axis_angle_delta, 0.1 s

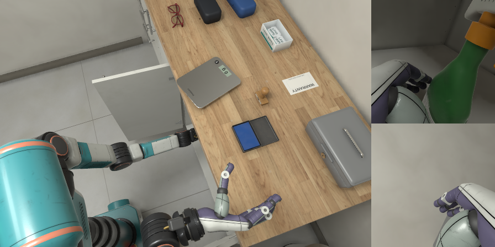R 541 -104 1259, 79 61 8, 61 -78 -14, 93, tips 15 -10 122, 21 103 119, 4 105 123, -13 105 119, -28 101 98. L 691 282 574, 73 -42 -53, -50 -87 0, 93, tips 15 11 122, 21 -103 119, 4 -105 123, -12 -106 119, -29 -102 98. Camera 385 -170 1807, 11 41 -91, 95 -32 -3

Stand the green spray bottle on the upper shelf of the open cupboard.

right position: 0.0 0.0 0.0; rotation: -0.04 -0.30 -0.95 0.1
left position: -1.9 1.1 0.3; rotation: -0.01 0.38 -0.92 0.1; thumb: 0.0 0.1 0.0; index: 0.0 0.0 0.0; middle: 0.0 0.0 0.0; ring: 0.0 0.0 0.0; little: 0.0 0.0 0.0
